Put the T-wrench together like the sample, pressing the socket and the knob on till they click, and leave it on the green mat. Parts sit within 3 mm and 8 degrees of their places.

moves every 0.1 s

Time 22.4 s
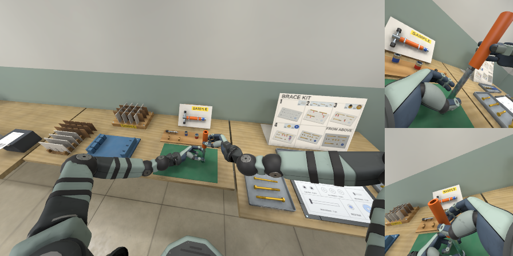C544 R515609343413537533538505593016t513524604i517552605m503553605r490550602e602555278 L512637345596517478478501403026t512480604i520442605m505441605r491466555e409595303

R500502499502500500500
R501504498502500501500
R501504498502500503500
R501503499500500504500
R501502499498500504500
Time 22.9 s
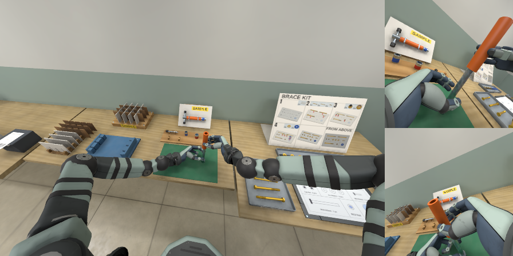C544 R515611343412534534538504593016t513524604i517552605m503553605r490550601e603559279 L512637345596517478478501403026t512480604i520442605m505441605r491466555e409595303

R499500500496500499500
R498499500496500494500t500518494
R497499499500500492500
R497499497504500493500
R499501496507499496500
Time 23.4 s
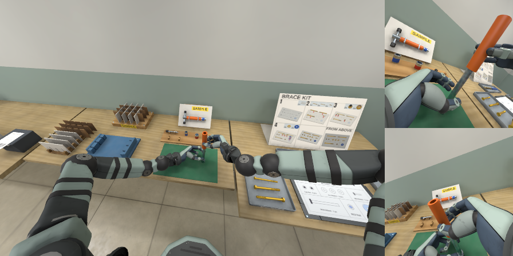C544 R515611343415541534538502593016t513524604i517552605m503553605r490550601e601555280 L513637345596517478478501403026t512480604i520442605m505441605r491466555e409595303

R501502496508500501500
R503502497506500506500
R504501499502500509500
R504500501497500508500
R502499501494500505500
